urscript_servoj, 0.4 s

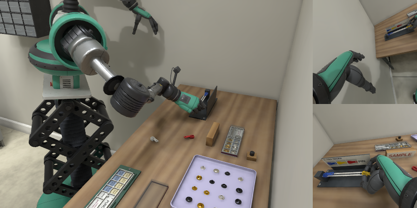R joints 47 62 -73 118 -1 -68 152, 532 -232 39, 61 36 -70, 51 -86 -1, 5, tips 17 32 107, 18 60 108, 6 45 64, -10 43 57, -22 41 52. L joints 1 117 24 132 101 -52 36, 421 201 306, 0 1 -100, -94 34 0, 96, tips 15 12 123, 21 -106 124, 4 -106 125, -13 -107 122, -28 -104 102. Torso joints 241. Base. Camera -6 -1142 597, 30 83 -46, 94 -35 -1
servoj([0.8285, 1.0874, -1.2792, 2.0602, -0.0208, -1.1855, 2.6479]) # right
rq_move(241) # right
set_thumb([0.017, 0.032, 0.107]) # right
set_index([0.018, 0.060, 0.108]) # right
set_middle([0.006, 0.045, 0.064]) # right
set_ring([-0.010, 0.043, 0.057]) # right
set_little([-0.022, 0.041, 0.052]) # right
servoj([0.0250, 2.0484, 0.4254, 2.3049, 1.7561, -0.9157, 0.6247]) # left
rq_move(0) # left
set_thumb([0.015, 0.012, 0.123]) # left
set_index([0.021, -0.106, 0.124]) # left
set_middle([0.004, -0.106, 0.125]) # left
set_ring([-0.013, -0.107, 0.122]) # left
set_little([-0.028, -0.104, 0.102]) # left
set_torso([0.241])
set_base([0.000, 0.000, 0.0000])

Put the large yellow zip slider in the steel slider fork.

servoj([0.8291, 1.0865, -1.2793, 2.0597, -0.0199, -1.1868, 2.6468]) # right
rq_move(227) # right
set_thumb([0.017, 0.029, 0.107]) # right
set_index([0.018, 0.064, 0.107]) # right
set_middle([0.006, 0.045, 0.065]) # right
set_ring([-0.010, 0.043, 0.058]) # right
set_little([-0.021, 0.042, 0.052]) # right
set_base([0.000, 0.000, 0.0005])
